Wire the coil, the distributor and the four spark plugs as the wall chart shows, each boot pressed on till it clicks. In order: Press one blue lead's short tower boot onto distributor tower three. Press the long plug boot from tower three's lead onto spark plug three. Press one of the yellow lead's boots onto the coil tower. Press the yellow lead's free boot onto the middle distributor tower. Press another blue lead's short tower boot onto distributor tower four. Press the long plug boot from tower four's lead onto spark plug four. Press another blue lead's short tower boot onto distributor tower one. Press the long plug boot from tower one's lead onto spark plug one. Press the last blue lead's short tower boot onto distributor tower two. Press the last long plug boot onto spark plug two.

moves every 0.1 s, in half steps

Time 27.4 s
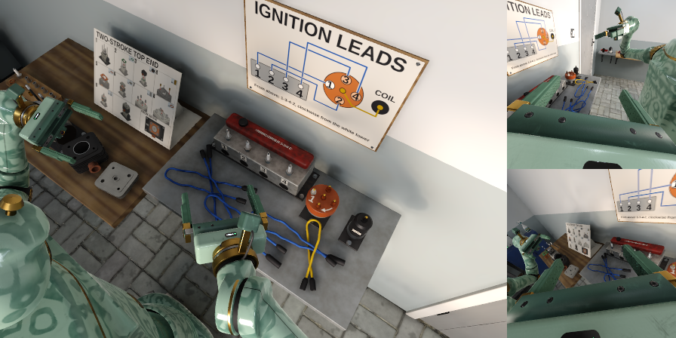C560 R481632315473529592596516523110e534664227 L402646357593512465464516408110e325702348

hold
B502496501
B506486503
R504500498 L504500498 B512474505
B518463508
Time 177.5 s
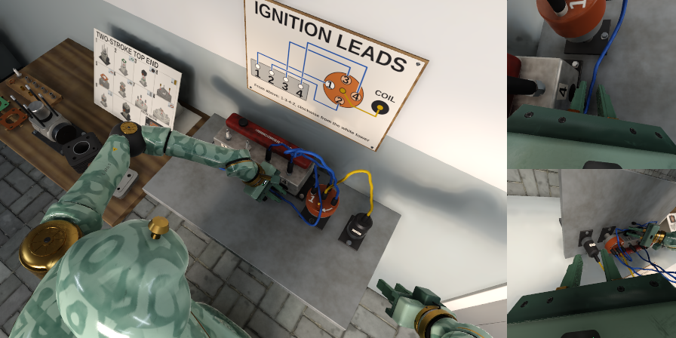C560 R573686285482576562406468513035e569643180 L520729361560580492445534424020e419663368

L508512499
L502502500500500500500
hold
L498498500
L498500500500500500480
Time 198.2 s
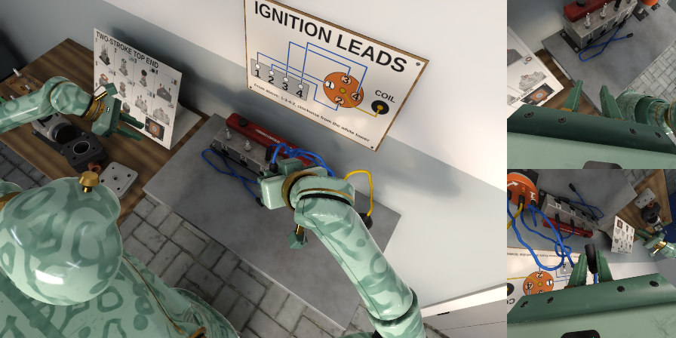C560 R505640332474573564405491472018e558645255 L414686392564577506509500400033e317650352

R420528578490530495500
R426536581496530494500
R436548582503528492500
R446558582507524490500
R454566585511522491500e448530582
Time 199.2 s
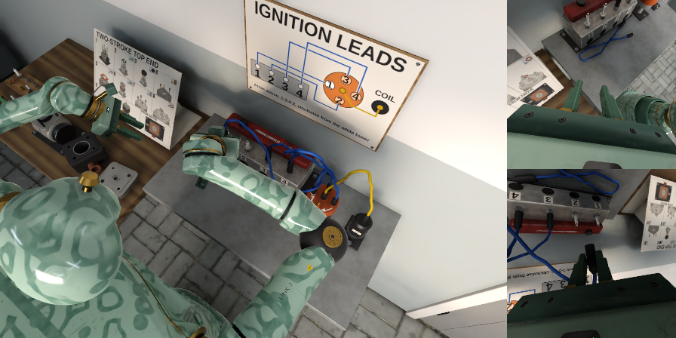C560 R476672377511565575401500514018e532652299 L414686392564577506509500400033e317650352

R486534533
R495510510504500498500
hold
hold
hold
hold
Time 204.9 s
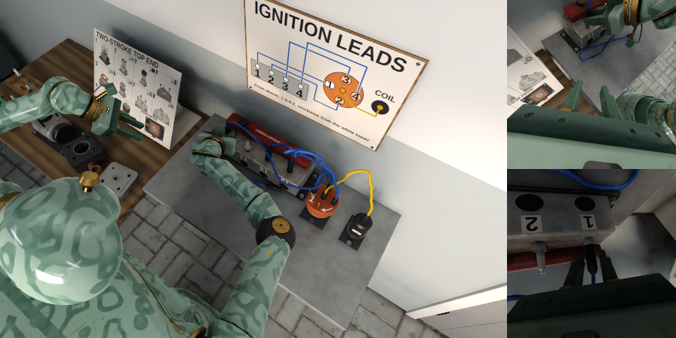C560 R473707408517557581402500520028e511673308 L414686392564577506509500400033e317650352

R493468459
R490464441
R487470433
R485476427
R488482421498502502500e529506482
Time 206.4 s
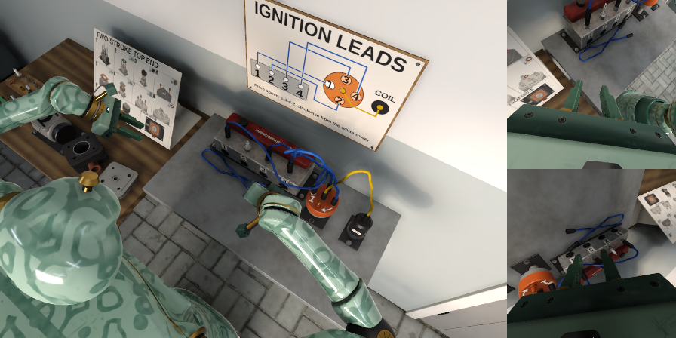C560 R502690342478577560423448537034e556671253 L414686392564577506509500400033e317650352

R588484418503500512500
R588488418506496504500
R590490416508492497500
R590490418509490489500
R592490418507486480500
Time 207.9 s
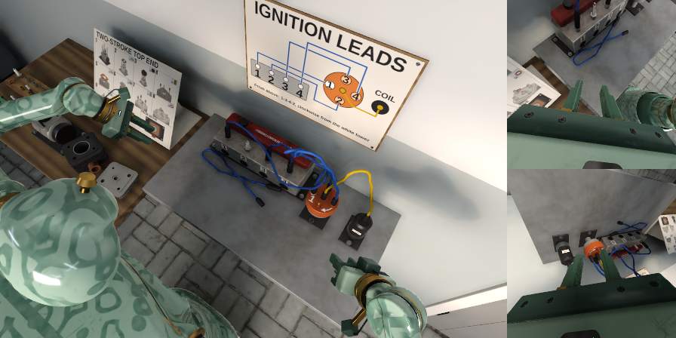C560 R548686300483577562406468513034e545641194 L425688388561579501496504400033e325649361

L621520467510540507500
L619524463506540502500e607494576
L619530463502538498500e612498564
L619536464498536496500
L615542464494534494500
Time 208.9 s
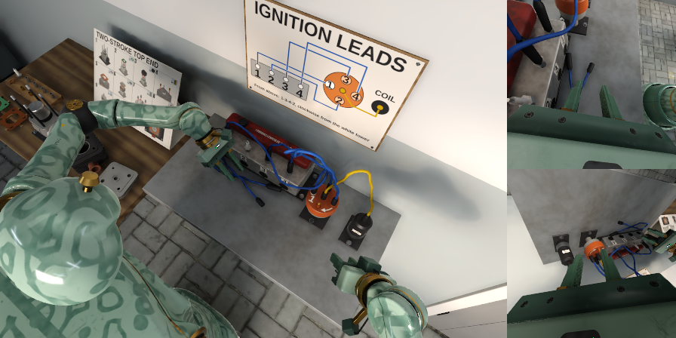C560 R549686300483577562406468513034e545641194 L487711369555573459438502421033e386663384

L563568464485514489500
L534542478
L509514493
L498502500500500498500
hold
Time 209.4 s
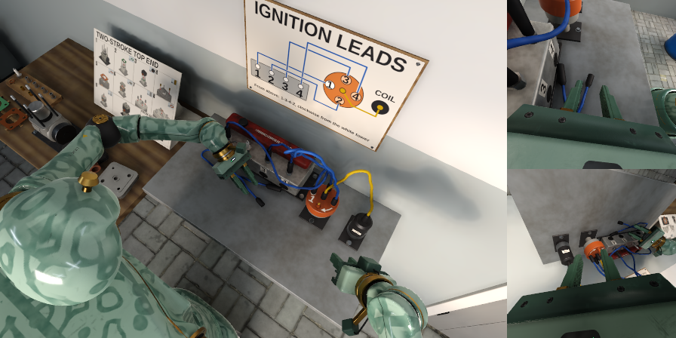C560 R548686300483577562406468513034e545641194 L495721364556567450433500426033e395672381

hold
hold
L515520489
L528542478
L530546474500498502500
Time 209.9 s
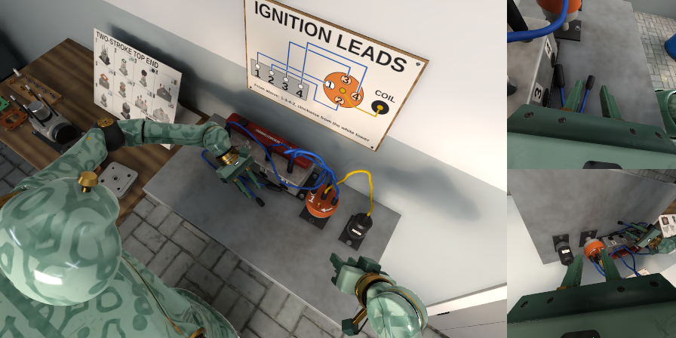C560 R548686300483577562406468513034e545641194 L498726362555566450433500426033e399675379

L524538480
L517528485
L511518489
L507510492
L502504496
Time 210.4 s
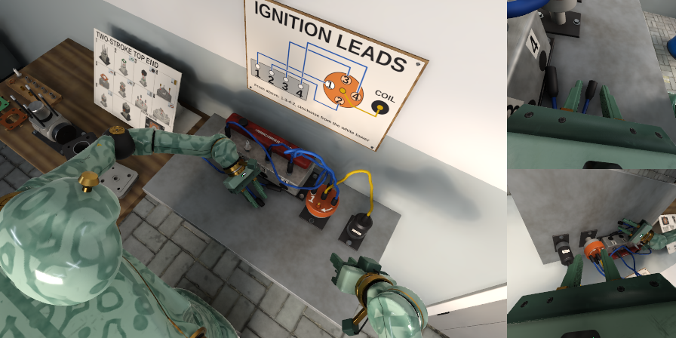C560 R549686300483577562406468513034e545641194 L503733358555567450434499425033e404679376

hold
L500500500
hold
L500498500502500500467
hold
hold
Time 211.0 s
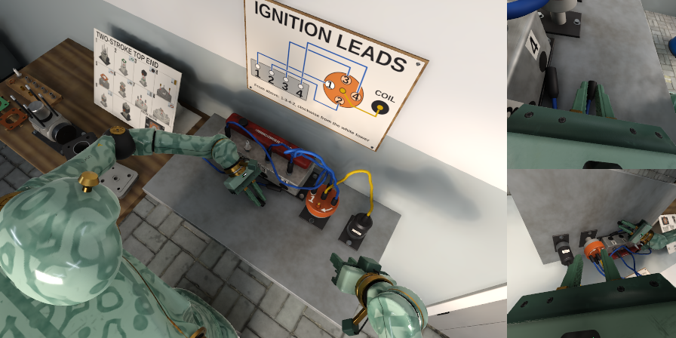C560 R548686300483577562406468513034e545641194 L503733358555567451434500425015e404678376

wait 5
L498502500
hold
L498502500500500500500
hold
hold
L478468500516514497500
L458432503533530492500
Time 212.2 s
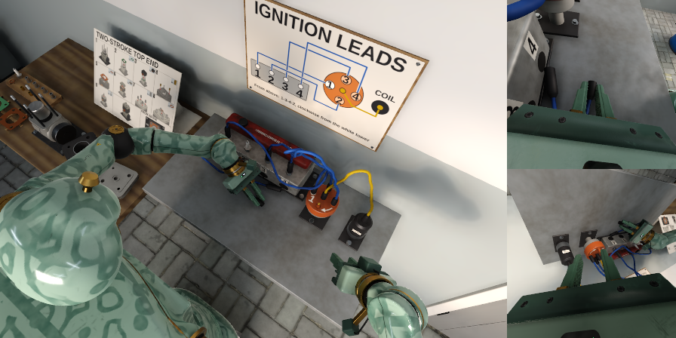C560 R549686300483577562406468513034e545641194 L502731358555569452431505428015e402676378

L450412502541540489500
L448408500545544489500
L448408500547546487500
L448412498549548488500
L450418496549548490500e467416510
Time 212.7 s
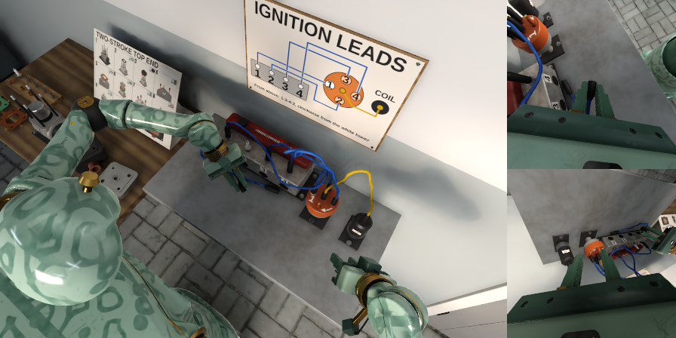C560 R549686300483576562406468513034e545641194 L488707359547581465412537470015e391655385

L454420497549546490500e468420504
L454422497549546488500e468428498
L454422497549546488500e460432495
L456426497547546489500e463434491
L458424497549548488500e461438487
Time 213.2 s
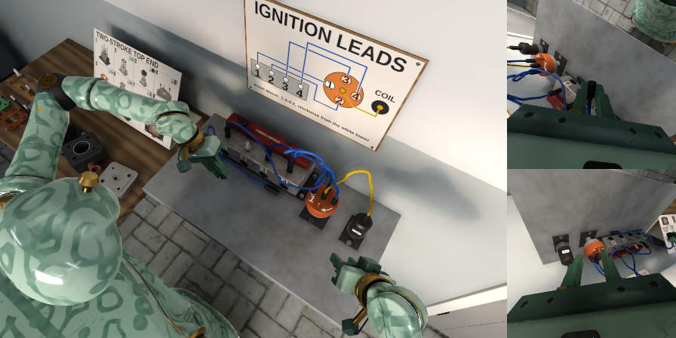C560 R548686300483576562406468513034e545641194 L475686358546587484417549528015e381636384

L458424497549546488500
L458422497549544488500
L460422497549546488500
L460422499551546488500
L460424497549546488500
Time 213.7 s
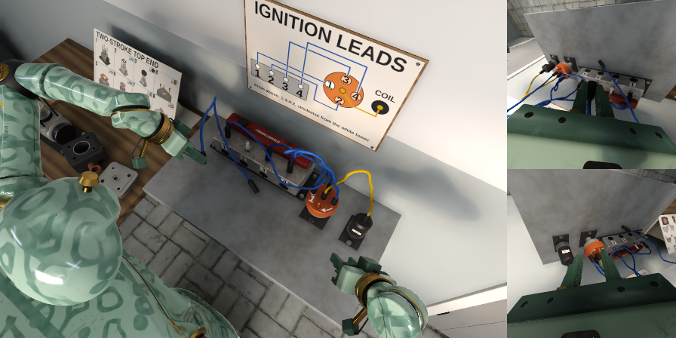C560 R549686300483576562406468513034e545641194 L464666357555584503447532578015e367623379

L460422497549546490500
L462424497547542489500
L466432496543538489500
L480458497527524492500
hold
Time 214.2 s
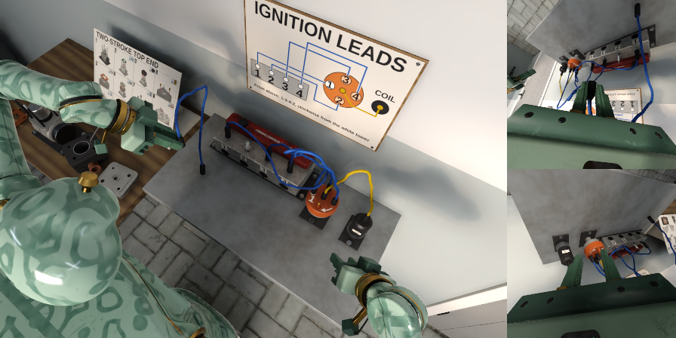C560 R548686300483576562406468513034e545641194 L455648356566574513480500598015e353620374

L500500500500502500500
L500500500
hold
hold
hold
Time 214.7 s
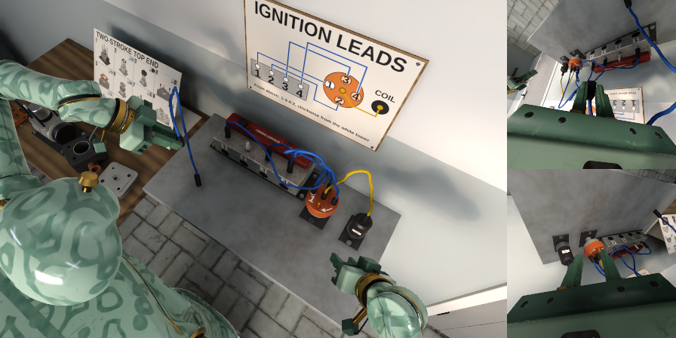C560 R548686300483577562406468513034e545641194 L455648356566574512481500598015e353621374

hold
hold
hold
hold
hold
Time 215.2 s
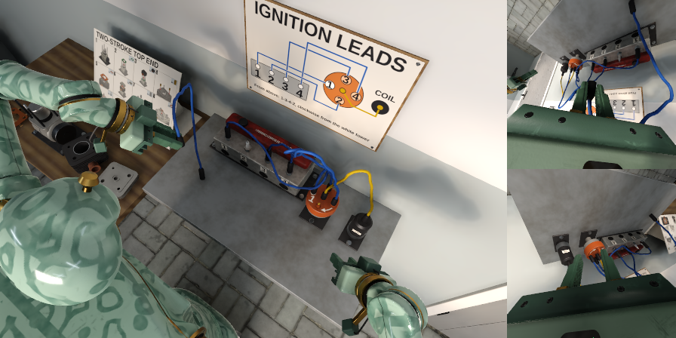C560 R548686300483577562406468513034e545641194 L455648356566574512481500598015e353621374

hold
hold
hold
hold
hold
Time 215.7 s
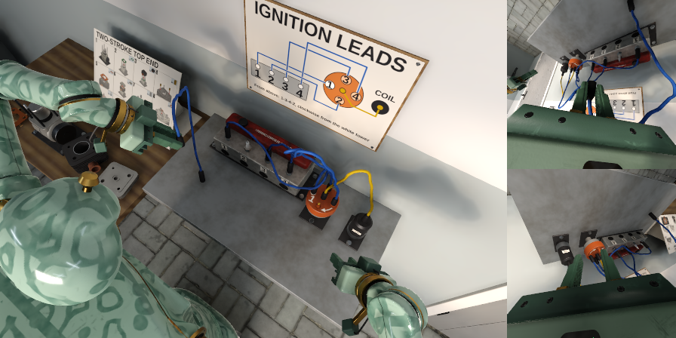C560 R548686300483577562406468513034e545641194 L455648356566574512481500598015e353621374

hold
hold
hold
hold
hold
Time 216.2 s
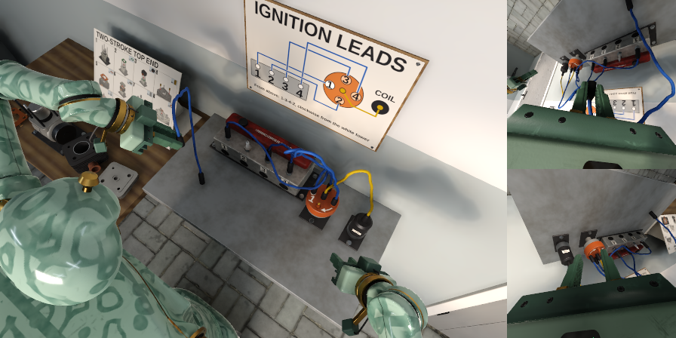C560 R548686300483577562406468513034e545641194 L455648356566574512481500598015e353621374

hold
hold
hold
hold
hold
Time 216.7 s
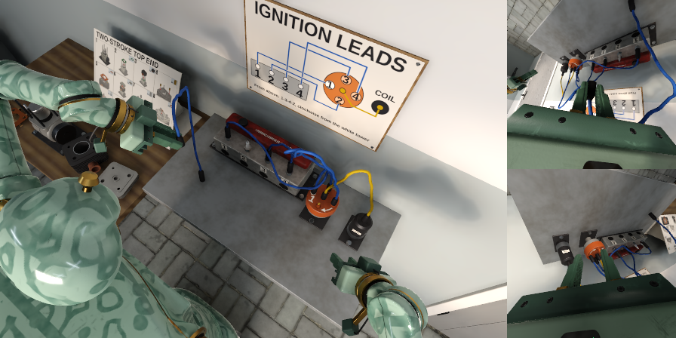C560 R548686300483577562406468513034e545641194 L455648356566574512481500598015e353621374

hold
hold
hold
hold
hold
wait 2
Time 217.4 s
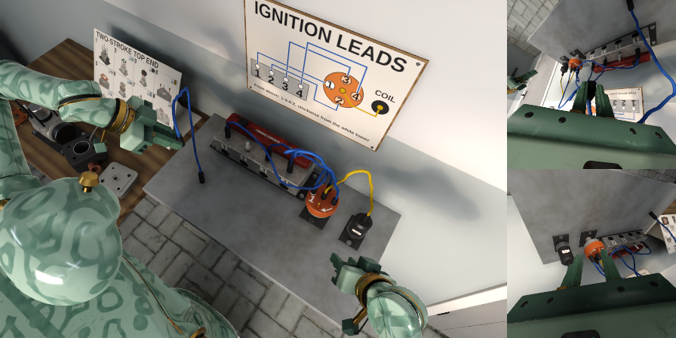C560 R548686300483577562406468513034e545641194 L455648356566574512481500598015e353621374

hold
hold
hold
hold
hold
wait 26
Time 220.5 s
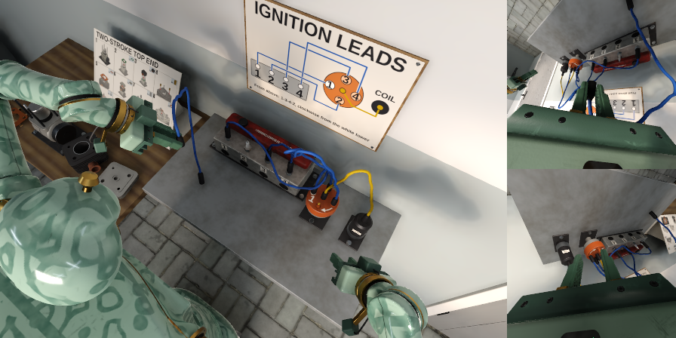C560 R548686300483577562406468513034e545641194 L455648356566574512481500598015e353621374

hold
hold
hold
hold
hold
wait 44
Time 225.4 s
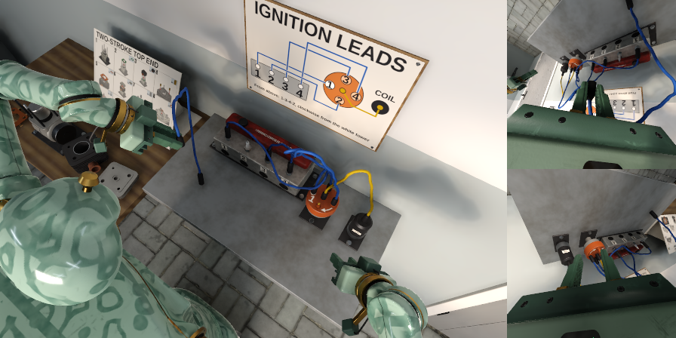C560 R548686300483577562406468513034e545641194 L455648356566574512481500598015e353621374

hold
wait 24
L504500496
L532510476500496500500
L564520452500494500500
L585528440502492500500e616452508
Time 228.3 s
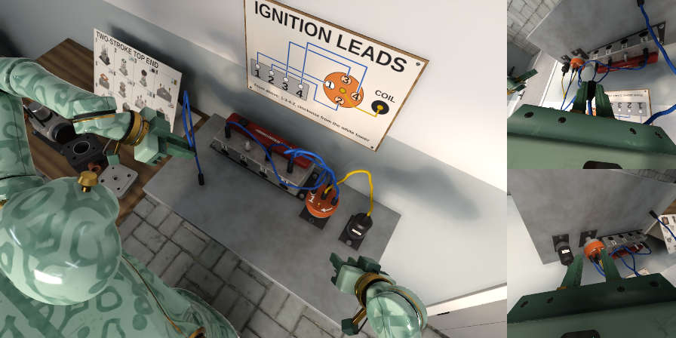C560 R548686300483577562406468513034e545641194 L465651350565575515478500598015e363616376

L591532438502492500500e631454497
L591536438500492498500e635466490
L592540443500492498500
L596546449500492498500
L597550457500492498500
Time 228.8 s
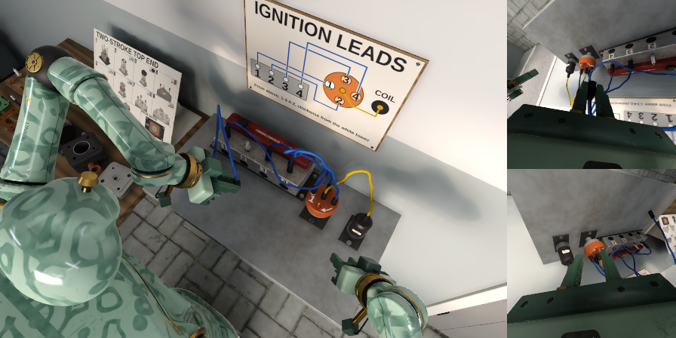C560 R549686300483577562406468513034e545641194 L491663335563575520470499595015e399608371

L599554465500492498500
L598556475500492498500
L597558491500492498500
L598560507500492498500
L597560523500492498500
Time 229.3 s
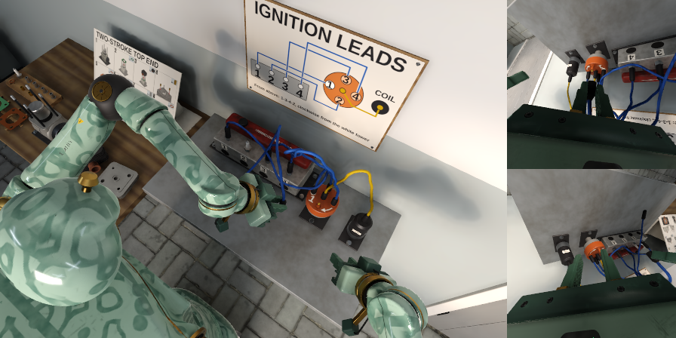C560 R549686300483577562406468513034e545641194 L518679332561575525462500593015e428618361

L592560535500492498500
L591562543502492498500
L587562546502494498500
L573558539500496496500
L558552532
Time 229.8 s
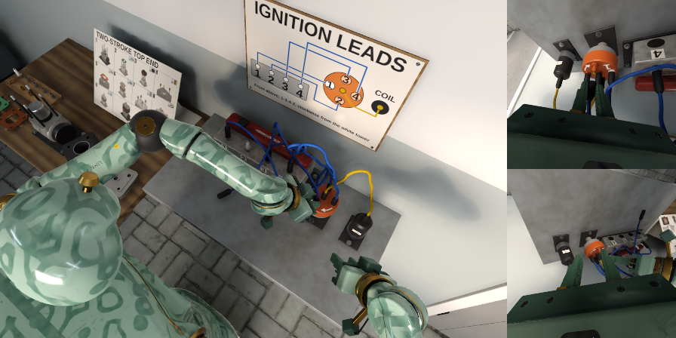C560 R549686300483577562406468513034e545641194 L541696343560575529457500590015e443635354

L533530518
L510508507
hold
hold
hold
